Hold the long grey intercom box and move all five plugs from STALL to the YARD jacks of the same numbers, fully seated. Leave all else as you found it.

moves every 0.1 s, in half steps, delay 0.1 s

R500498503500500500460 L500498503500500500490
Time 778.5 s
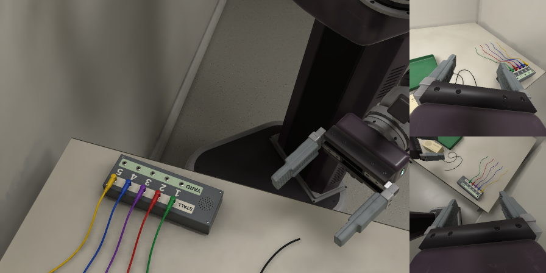C554 R473588371517573434412480456094e500495440 L537625313427529439438508578094e594553312

R505506494500504500460 L495502506500504497500
R512520479500510497460 L484506510502512494500
R520536465501518496461 L476512514504522488500
R525548456502524494500 L469518519505528484500
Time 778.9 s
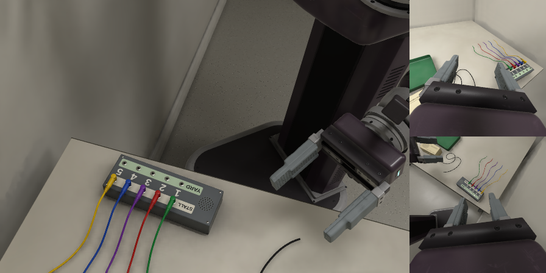C554 R474591367514573433410482461034e500496438 L535627314424532444443509582084e592552311

R529554451502526494500 L465520521504530483500
R529558451501528493500 L465520521505532481500
R530558452501528493500 L467520522507532482500
R529558454502528494500 L468520523507532482500
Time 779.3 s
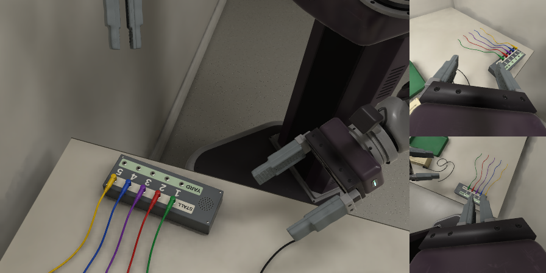C554 R480604356505574433403487478015e501503429 L527631318418544463465512593084e582545309

R529560454502528494500 L468522523507534482500
R528562456502528494500 L470522522505532481500
R526562457501528496500 L471522520505532481500
R525562459501526496500 L473522522507532482500
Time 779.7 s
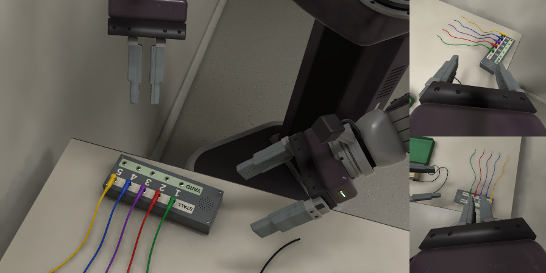C554 R486617346495575435400492498015e505513418 L520637322419556485489511599084e570539308

R525556466501524496500 L477520520505528484500
R518544474501518496500 L483516515503522487500
R513536480501514496500 L488512511502518491500
R512534482500514497500 L488512511502516491500
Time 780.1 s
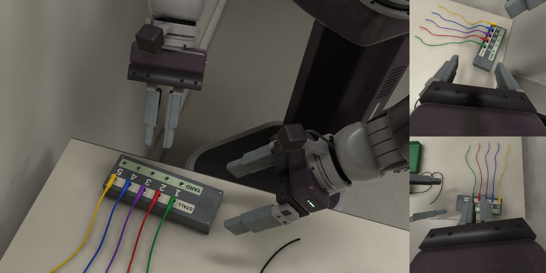C554 R490629338488577437401495514015e510525411 L515641325424565502509508599084e559536309

R512534482500516497500 L487512513503516490500
R514536483500516497500 L487512513503518490500
R514536486500516497500 L487512513502518491500
R512536484500516497500e521584519 L488514511502518491500e483500502
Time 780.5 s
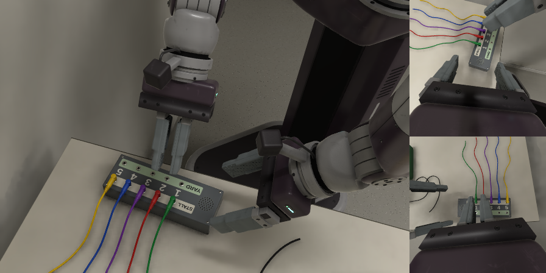C554 R493637334483578439403498524015e516542417 L513644328430570513523505597084e553535310

R510538485500516497500e508534499 L488516511503518490500e471502505
R508538483500514497500 L490514510503516490500
R507526488498510499500 L491508508502512494500
R505514497500506500500e508538506 L497504508501506496500e491502498
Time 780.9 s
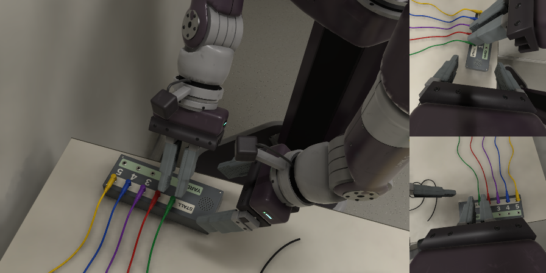C554 R495646330479579442406500535015e519555416 L510648329437574523535501594084e547535311

Re503520505 Le496502499
R502498501
hold
hold
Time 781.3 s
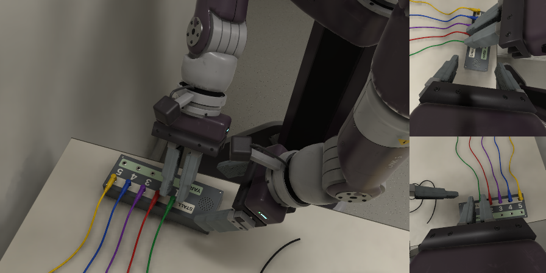C554 R495647329477579443407500536015e520559417 L510648330439575524536500593084e545535311

hold
hold
R502496504
R501496506 L501496506
hold
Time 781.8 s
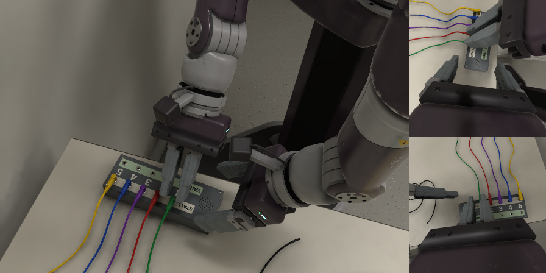C554 R495647330478579443407500536015e520559417 L510648330438575524536500593084e545535311

L500498503
hold
hold
R499504502500502500500 L489514507500502500500
R493512502 L470538512500502500492
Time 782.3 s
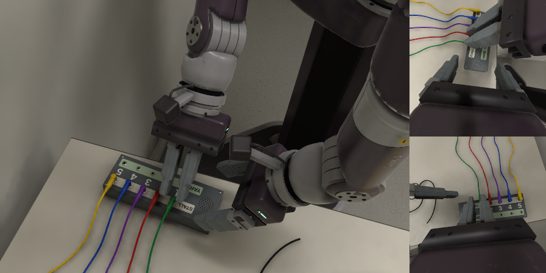C554 R495647330477579443407500536015e520559417 L509648330438575524536500593084e545535311

R490516503 L463548514
R493514499 L469538513
R498514499e496508489 L480524512
R501514498e497510490 L491510508e489512501
